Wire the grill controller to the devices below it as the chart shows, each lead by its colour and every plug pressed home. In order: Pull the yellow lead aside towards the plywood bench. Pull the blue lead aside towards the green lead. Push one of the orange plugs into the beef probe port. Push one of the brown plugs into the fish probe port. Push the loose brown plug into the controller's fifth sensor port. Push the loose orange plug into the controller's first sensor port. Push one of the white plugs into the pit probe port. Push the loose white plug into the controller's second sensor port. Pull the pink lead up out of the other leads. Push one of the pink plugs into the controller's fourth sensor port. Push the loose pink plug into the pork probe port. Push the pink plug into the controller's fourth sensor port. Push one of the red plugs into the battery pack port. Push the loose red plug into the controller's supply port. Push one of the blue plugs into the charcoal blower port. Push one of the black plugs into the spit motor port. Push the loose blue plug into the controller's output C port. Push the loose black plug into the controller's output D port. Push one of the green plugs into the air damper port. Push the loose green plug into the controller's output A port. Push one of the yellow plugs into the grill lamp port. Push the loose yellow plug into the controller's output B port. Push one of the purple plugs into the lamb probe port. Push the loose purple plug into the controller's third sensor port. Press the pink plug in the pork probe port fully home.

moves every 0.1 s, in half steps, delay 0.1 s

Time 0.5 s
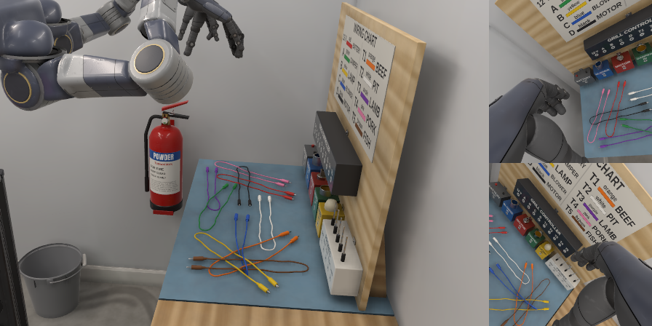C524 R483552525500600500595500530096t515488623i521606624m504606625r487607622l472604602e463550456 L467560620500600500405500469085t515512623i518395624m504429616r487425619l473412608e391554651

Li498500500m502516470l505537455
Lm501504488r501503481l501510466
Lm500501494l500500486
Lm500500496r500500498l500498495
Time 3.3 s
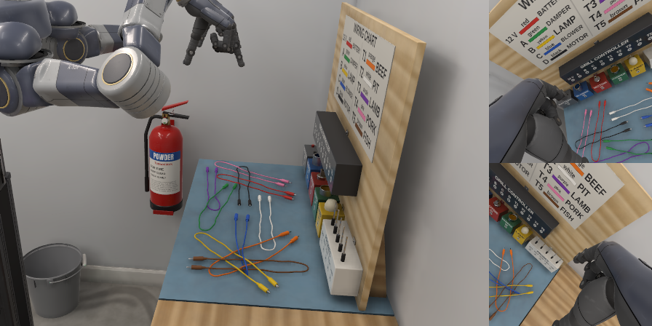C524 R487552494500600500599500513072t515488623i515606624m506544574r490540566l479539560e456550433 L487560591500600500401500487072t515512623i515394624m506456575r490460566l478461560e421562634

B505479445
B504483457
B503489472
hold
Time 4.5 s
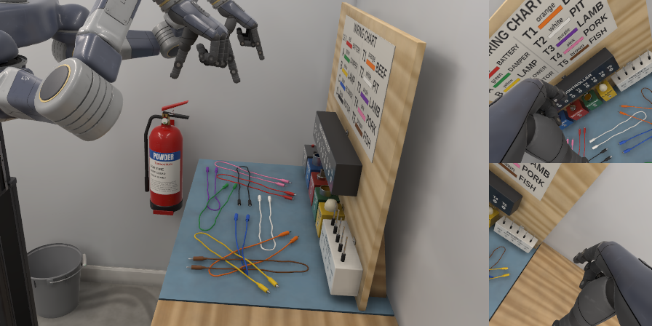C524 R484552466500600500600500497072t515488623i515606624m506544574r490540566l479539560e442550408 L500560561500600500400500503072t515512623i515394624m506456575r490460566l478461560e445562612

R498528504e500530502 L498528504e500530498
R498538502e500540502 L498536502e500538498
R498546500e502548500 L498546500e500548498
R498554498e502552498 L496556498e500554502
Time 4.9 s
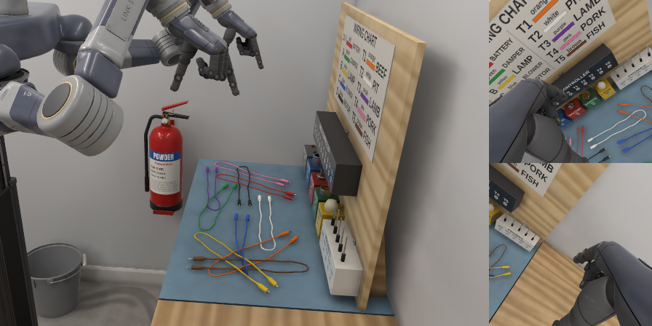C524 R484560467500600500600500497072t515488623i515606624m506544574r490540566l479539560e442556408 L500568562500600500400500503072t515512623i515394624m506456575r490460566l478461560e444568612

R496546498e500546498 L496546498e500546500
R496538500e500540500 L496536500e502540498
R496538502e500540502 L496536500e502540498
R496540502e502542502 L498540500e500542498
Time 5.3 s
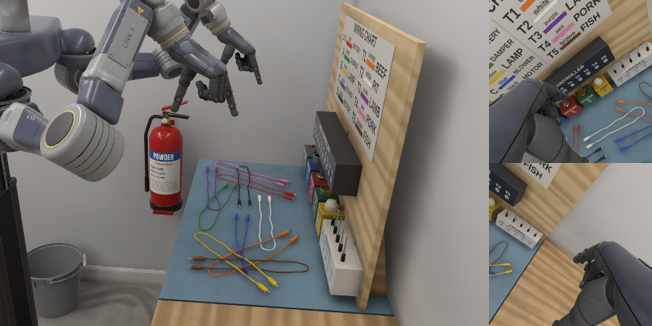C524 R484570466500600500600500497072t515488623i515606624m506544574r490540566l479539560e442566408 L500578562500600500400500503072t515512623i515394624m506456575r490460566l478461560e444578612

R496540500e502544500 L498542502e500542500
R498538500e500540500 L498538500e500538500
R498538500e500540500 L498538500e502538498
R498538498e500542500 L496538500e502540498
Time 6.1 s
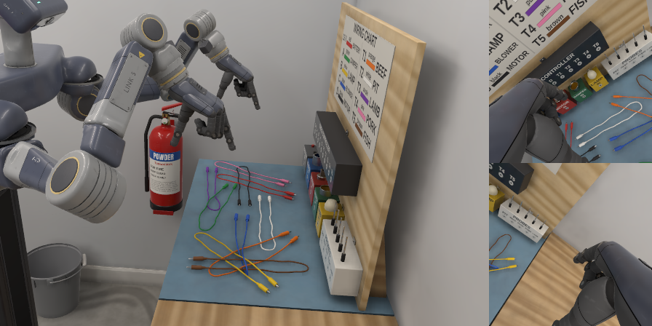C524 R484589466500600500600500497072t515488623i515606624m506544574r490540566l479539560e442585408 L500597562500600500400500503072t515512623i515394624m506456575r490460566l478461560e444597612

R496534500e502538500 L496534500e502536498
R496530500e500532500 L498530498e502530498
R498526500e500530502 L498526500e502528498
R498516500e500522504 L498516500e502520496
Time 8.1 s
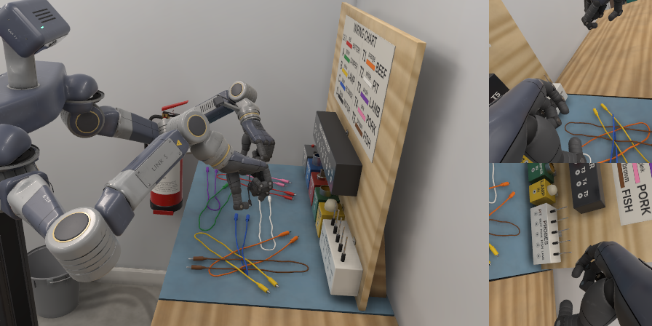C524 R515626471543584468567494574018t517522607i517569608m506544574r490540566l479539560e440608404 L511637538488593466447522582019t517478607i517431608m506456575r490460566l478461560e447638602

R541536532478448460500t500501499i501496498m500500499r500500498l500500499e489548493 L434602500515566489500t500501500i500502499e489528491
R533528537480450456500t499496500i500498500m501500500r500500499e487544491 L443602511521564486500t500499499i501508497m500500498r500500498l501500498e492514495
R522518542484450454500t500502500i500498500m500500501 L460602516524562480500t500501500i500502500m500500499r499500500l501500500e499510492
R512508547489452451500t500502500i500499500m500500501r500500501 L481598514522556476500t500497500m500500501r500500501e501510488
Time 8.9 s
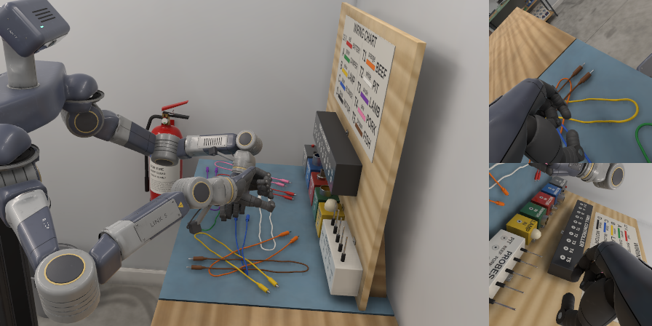C524 R525629493597522511490493599009t517529606i518563607m506543573r490540566l479539559e433626399 L498680542498600500531501595005t517468605i518440606m506456573r490460564l479461558e444649596

R446454541521462448500 L498506500i499495502l500500501
R433444532529464450500 Lr500500501
R422438523535464453500i500501500
R413432508542464458500
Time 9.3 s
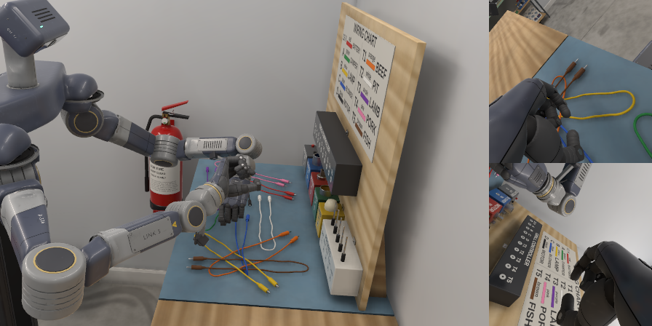C524 R511616501591480537460484590011t517529606i517565608m506543574r490540566l479539560e429621395 L498681542500600500533500595009t517470606i517435608m506457574r490460566l479461560e444649596

R408428495548466462500
R408426479551468467500e486542501
R411424468555470471500e487546505
R416430452559472475500e487552509
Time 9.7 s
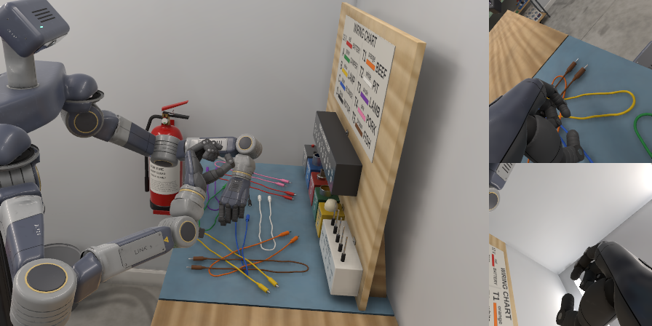C524 R493602498574448543437469571011t517529606i518566608m506543574r490540566l479539560e426627394 L498681542500600500532500595009t517470606i517435608m506457574r490460566l479461560e444649596

R423436441562472480500
R432444431564474486500
R443454424563476490500e488564525
R457466418565478494500e491562531
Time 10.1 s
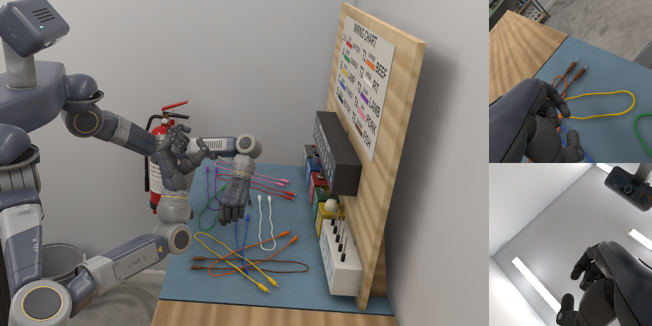C524 R477588484559423525421452539011t517529606i518566608m506543574r490540566l479539560e422640397 L498681542500600500532500595009t517470606i517435608m506457574r490460566l479461560e444649596

R471478419566480500500e492566539
R487494422566482508500e494568548
R501510430565484514500e493566552
R516530441564484522500e493564558
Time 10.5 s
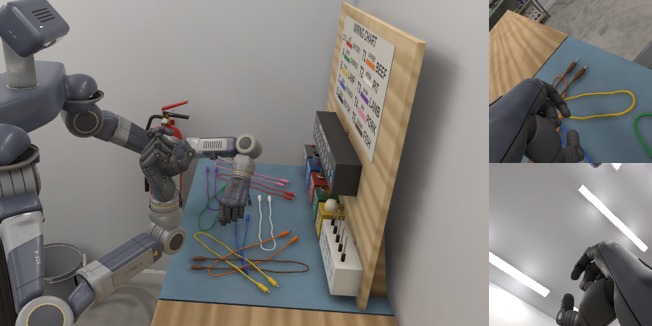C524 R472585465559420494420441501011t517529606i518566608m506543574r490540566l479539560e419654404 L498681542500600500532500595009t517470606i517435608m506457574r490460566l479461560e444649596

R526546454562486530500e490562561
R537562473555486537500e488558565
R545574492548486545500e488550565
R545586514542484550500e484544563
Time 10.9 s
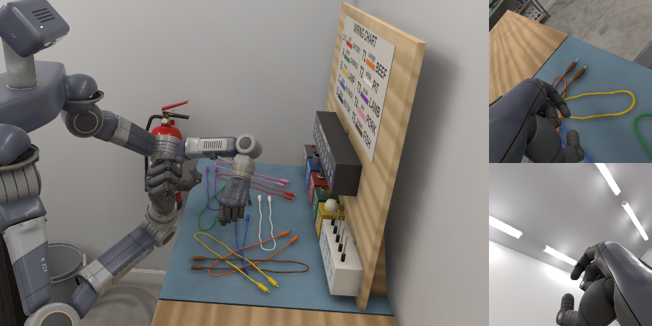C524 R481600456581450469441429461011t517529606i518566608m506543574r490540566l479539560e416670420 L498681542500600500532500595009t517470606i517435608m506457574r490460566l479461560e444649596

R541594532535482553500e482538559
R536598548529480555500e481532552
R527600559523478554500e482526546
R516598568517476552500e480524540
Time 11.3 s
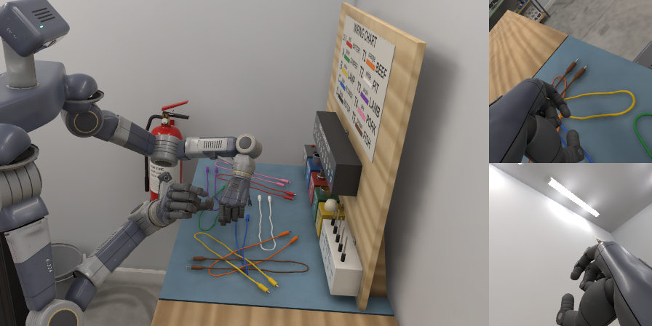C524 R490620464596488474474425440011t517529606i518566608m506543574r490540566l479539560e413676429 L498681542500600500532500595009t517470606i517435608m506457574r490460566l479461560e444649596

R507592571512476547500e481520536
R499582570508476543500e483514531
R494572566507478537500e486510523
R489558553505482529500e488508517
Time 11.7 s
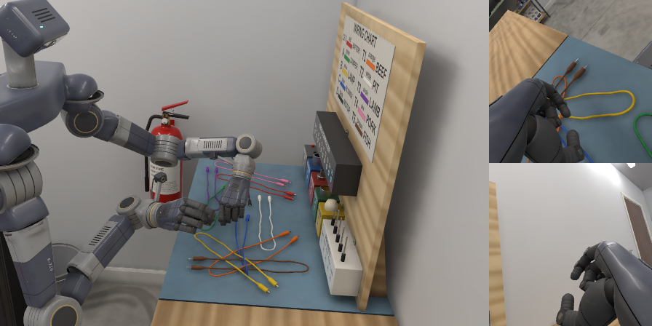C524 R491641480597524491512428432011t517529606i518566608m506543574r490540566l479539560e408680437 L498681542500600500532500595009t517470606i517435608m506457574r490460566l479461560e444649596

R490542539502486522500
R492520521501490512500
R495504506
hold
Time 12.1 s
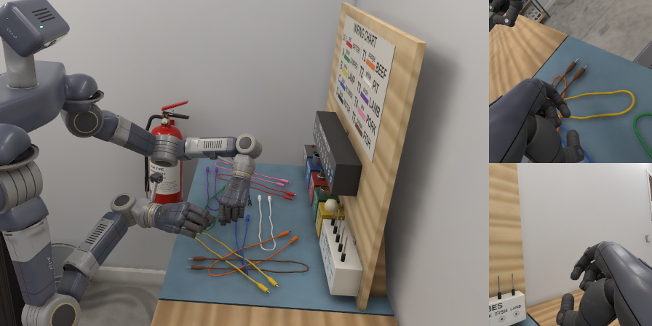C524 R490649488593537501527432432011t517529606i518566608m506543574r490540566l479539560e406682440 L498681542500600500532500595009t517470606i517435608m506457574r490460566l479461560e444649596

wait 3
R496498498 L496498500
hold
R496498498
hold
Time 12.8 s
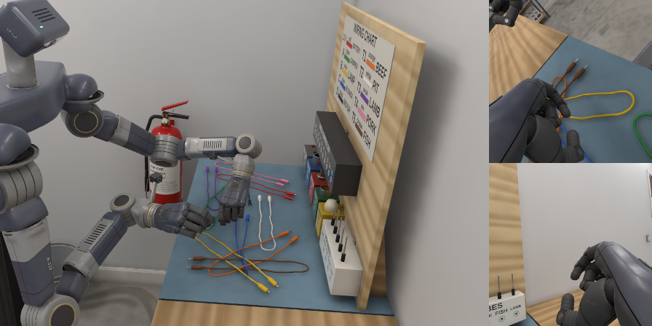C524 R490649488593537501527432432011t517529606i518566608m506543574r490540566l479539560e406682440 L498681542500600500532500595009t517470606i517435608m506457574r490460566l479461560e443649596

hold
L480504504
L461512510
L446524515
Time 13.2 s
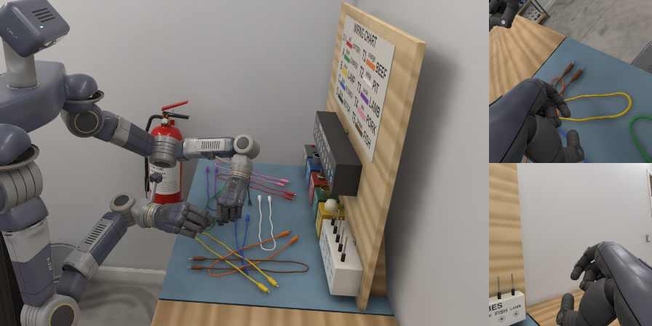C524 R490649487593537501527432432011t517529606i518566608m506543574r490540566l479539560e405682440 L495682543500600500532500595009t517470606i517435608m506457574r490460566l479461560e442651597

L442534517
L453546514e455534514
L469552507
L484546503502500500500
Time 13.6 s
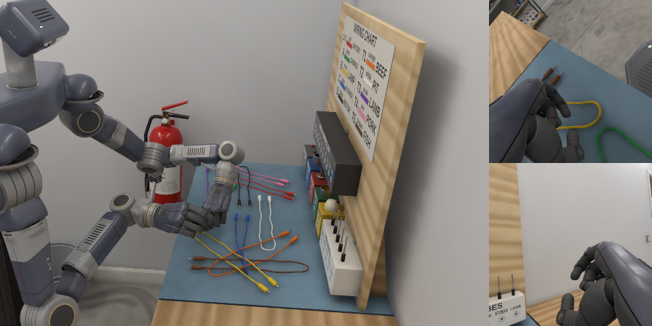C524 R489649488593536501527432432011t517529606i518566608m506543574r490540566l479539560e406682440 L485691546500600500532500595009t517470606i517435608m506457574r490460566l479461560e432659600

L494534499
L498522500
L498512500
hold
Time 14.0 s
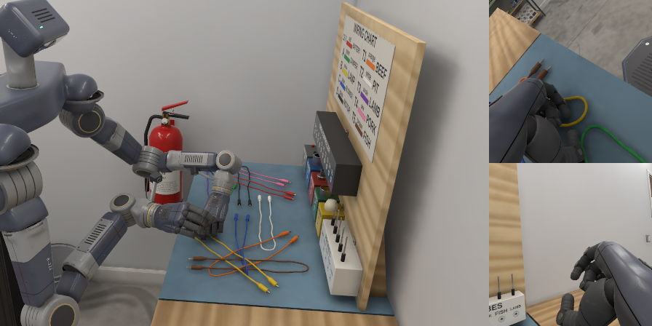C524 R490649488593537501527432432011t517529606i518566608m506543574r490540566l479539560e406682440 L484698547500600500532500595009t517470606i518436607m506457574r490460566l479461560e428662600

hold
Lt500496500i500504501
Lt500495500
Li500504501
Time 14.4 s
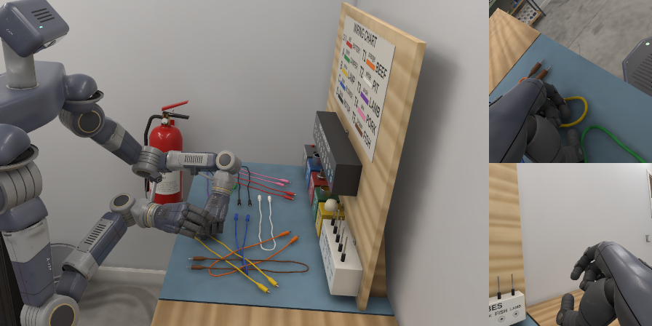C524 R490649487593536501527432432011t517529606i518566608m506543574r490540566l479539560e406682440 L484698546500600500532500595007t517468606i518437607m506457574r490460566l479461560e428662600

Li500505500
hold
Lt500499500i500505500
Lt500498500i500504501
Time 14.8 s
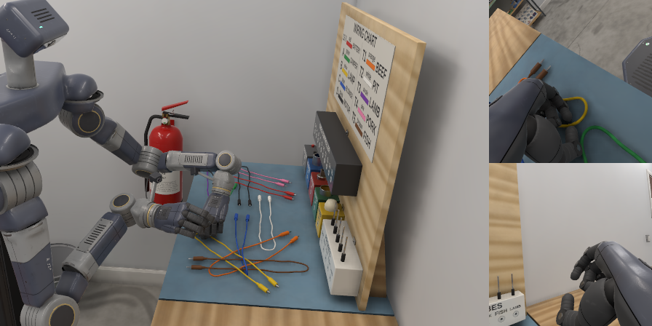C524 R490649487593537501527432432011t517529606i518566608m506543574r490540566l479539560e406682440 L484698546500600500532500595001t517465606i518442607m506457574r490460566l479461560e428662600

Lt500498500i500504501
Lt500497500i500504500
Lt500497500i500505500
Lt500497500
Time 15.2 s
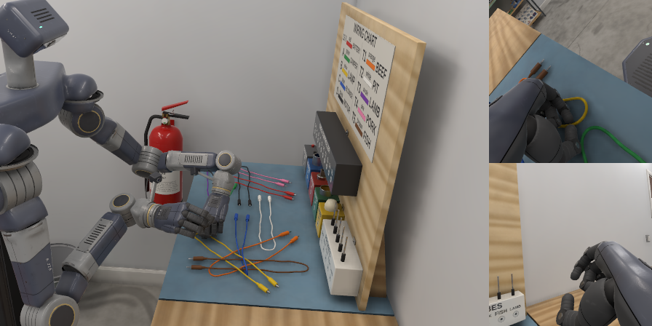C524 R490649487593536501527432432011t517529606i518566608m506543574r490540566l479539560e406682440 L484698546500600500532500595000t517462606i519447607m506457574r490460566l479461560e428662600

Lt500496500i500504500
hold
Lt500495499i500502499
Lt501493496i501506497m500500499r500500499l500500499
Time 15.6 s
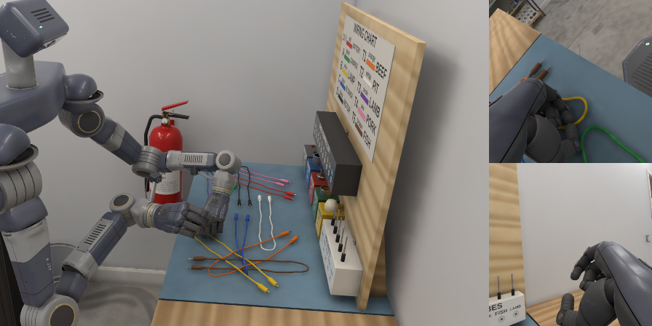C524 R489649487593536501527432432011t517529606i518566608m506543574r490540566l479539560e406682440 L484697546500600500532500595000t517461607i519448608m506457574r490460566l479461560e428662600

Lt502487491i503512492m500500497r500500497l501500497
Lt503482488i504517489
L499494506i504516489m500500497r500500497l501499497
L501480512m500500497r500500497
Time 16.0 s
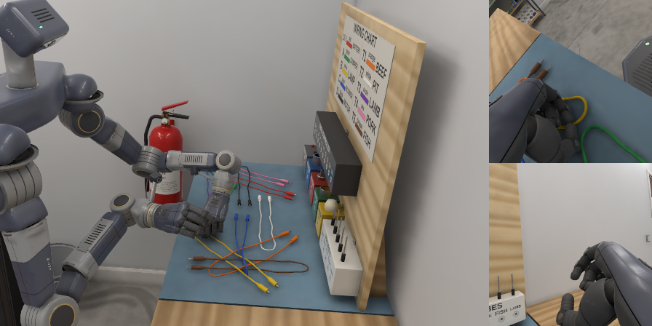C524 R490649487593537501527432432011t517529606i518566608m506543574r490540566l479539560e406682440 L484697547500600500532500595000t517461607i519448608m506457571r490460563l479461557e428662600

L503462516i504516488m500500497r500500497l500500498
L504448518500498500500m500500497r500500497l500500498
L508434523502490500500m500500497r500500497l500500498
L512422525502482498500m500500497l500499498e512468521
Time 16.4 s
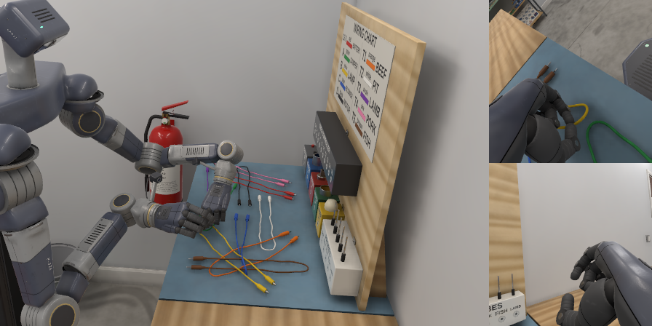C524 R490649488593536501527432432011t517529606i518566608m506543574r490540566l479539560e406682440 L485687551500600501529499596000t517461607i519448608m507456567r490460559l479460554e430658602

L516412526502478498500m500500497r500499498l500499498e516458526
L518406524502476500500m500500497l500499498e521442534
L518404522504476500500m500499498r500499498e523436532
L520402520504476500500r499499499l500499499e524438524
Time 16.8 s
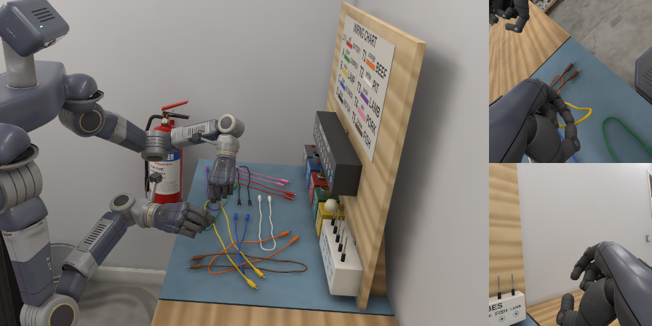C524 R490649488593537501527432432011t517529606i518566608m506543574r490540566l479539560e405682440 L490667557500600503512497599000t517461607i519448608m507456563r490459557l478459551e434647609

L521400516504476500500m500499499e524426526
L521400514504476500500t503482487r500498499e522422522
L521402514502476498500e523432510
L521402512502478498500r500499499e522430506
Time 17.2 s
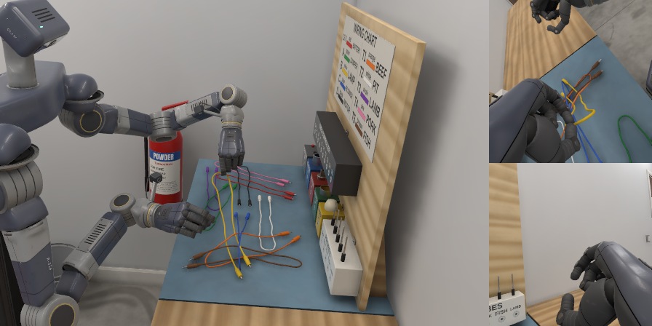C524 R490649488593536501527432432011t517529606i518566608m506543574r490540566l479539560e405682440 L494647561500600506496494600000t517461607i519448608m507455563r490458556l478458551e438635613

L519400510504476500500e517410510
L517398508504476500500e511410507
L516404505502476500500e514426495
L512410503502476500500e513436489
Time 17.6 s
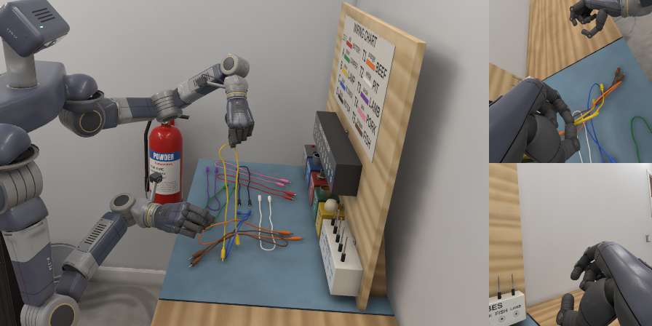C524 R490649488593537501527432432011t517529606i518566608m506543574r490540566l479539560e405682440 L499626563498600508478492597000t517461607i519448608m507455563r490457556l478458551e441617615

L508422503504478500500e509444489
L504434500504482500500e507450489
L502448498502486500500
L500462500502488500500
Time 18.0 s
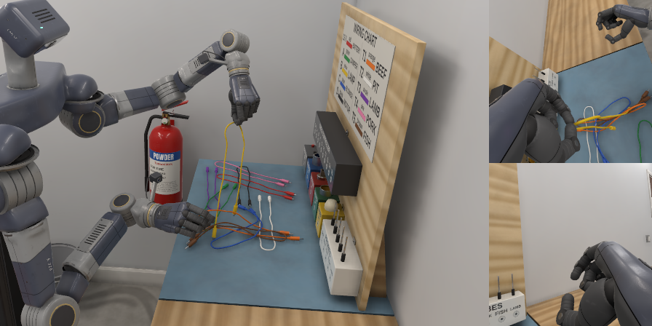C524 R490649488593536501527432432011t517529606i518566608m506543574r490540566l479539560e406682440 L501610564496600509463490592000t517461607i519448608m507455563r490457556l478458551e443604613

L498480500
hold
hold
hold
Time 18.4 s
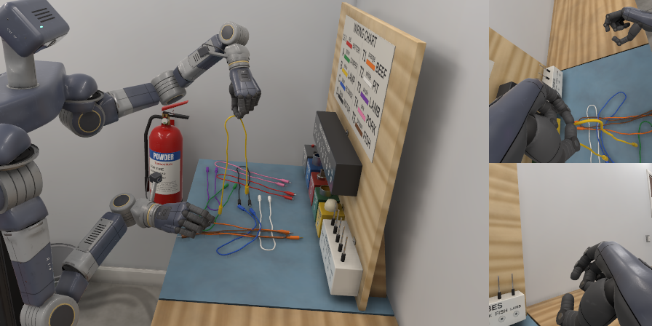C524 R490649488593537501527432432011t517529606i518566608m506543574r490540566l479539560e405682440 L501606564496599510459490591000t517461607i519448608m507455563r490457556l478458551e444600612

hold
hold
hold
hold
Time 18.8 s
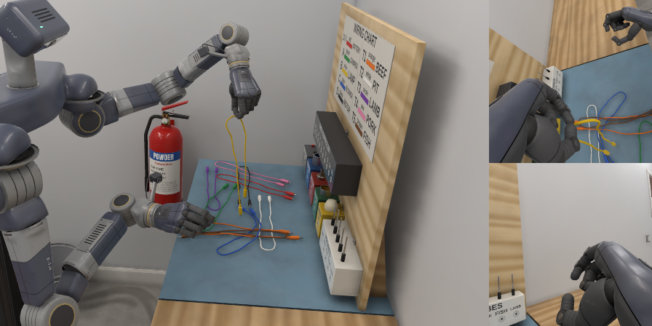C524 R490649488593537501527432432011t517529606i518566608m506543574r490540566l479539560e405682440 L501606564496599510460490591000t517461607i519448608m507455563r490457556l478458551e444600612

hold
hold
hold
hold
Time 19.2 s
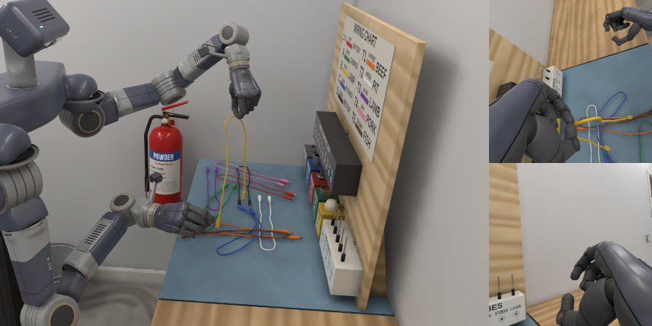C524 R490649488593537501527432432011t517529606i518566608m506543574r490540566l479539560e405682440 L501606564496599510460490591000t517461607i519448608m507455563r490457556l478458551e444600612

hold
hold
hold
hold
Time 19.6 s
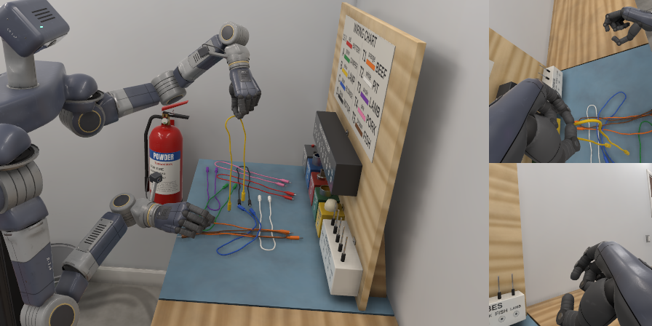C524 R490649488593537501527432432011t517529606i518566608m506543574r490540566l479539560e405682440 L501606564496599510460490591000t517461607i519448608m507455563r490457556l478458551e444600612

hold
hold
hold
hold
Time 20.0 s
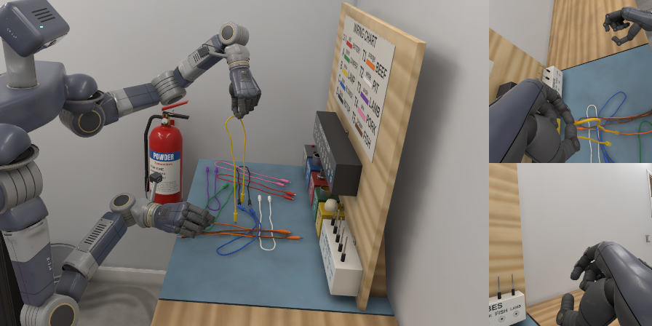C524 R490649488593537501527432432011t517529606i518566608m506543574r490540566l479539560e405682440 L501606564496599510460490591000t517461607i519448608m507455563r490457556l478458551e444600612

hold
hold
hold
hold
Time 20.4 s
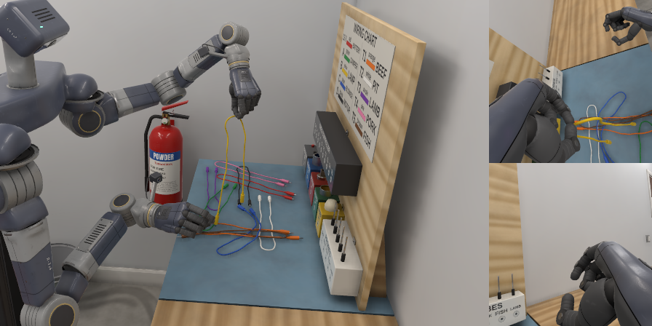C524 R490649488593537501527432432011t517529606i518566608m506543574r490540566l479539560e405682440 L501606564496599510460490591000t517461607i519448608m507455563r490457556l478458551e444600612

hold
hold
hold
hold
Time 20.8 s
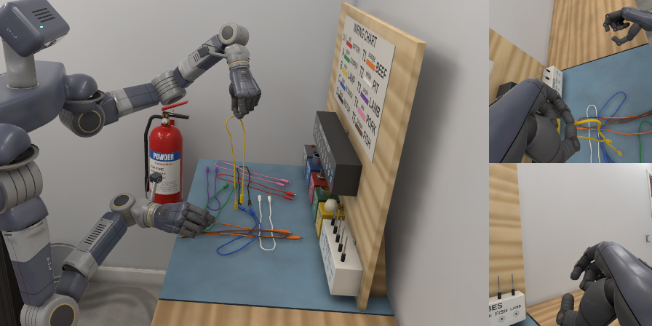C524 R490649488593537501527432432011t517529606i518566608m506543574r490540566l479539560e405682440 L501606564496599510460490591000t517461607i519448608m507455563r490457556l478458551e444600612

hold
hold
hold
hold
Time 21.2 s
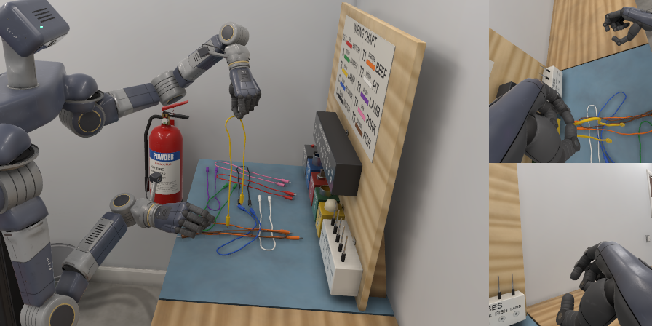C524 R490649488593537501527432432011t517529606i518566608m506543574r490540566l479539560e405682440 L501606564496599510460490591000t517461607i519448608m507455563r490457556l478458551e444600612

hold
hold
hold
hold
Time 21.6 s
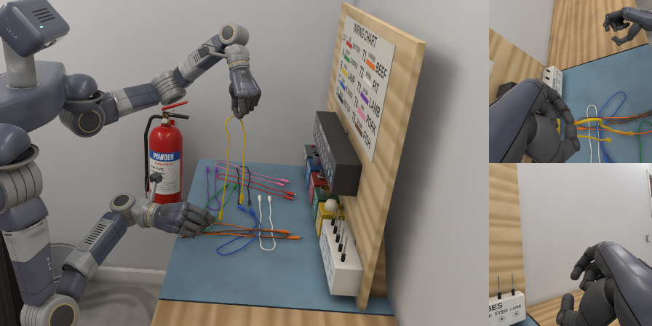C524 R490649488593537501527432432011t517529606i518566608m506543574r490540566l479539560e405682440 L501606564496599510460490591000t517461607i519448608m507455563r490457556l478458551e444600612

hold
hold
hold
hold
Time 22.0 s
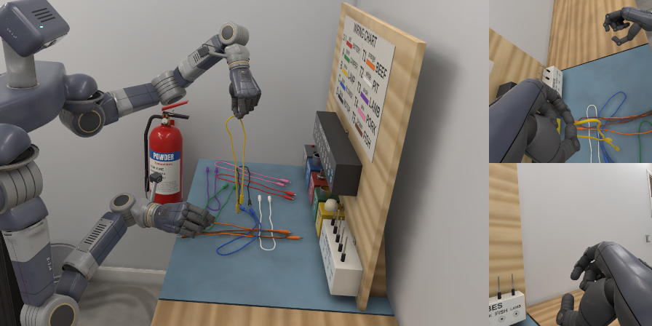C524 R490649488593537501527432432011t517529606i518566608m506543574r490540566l479539560e405682440 L501606564496599510460490591000t517461607i519448608m507455563r490457556l478458551e444600612

hold
hold
hold
hold
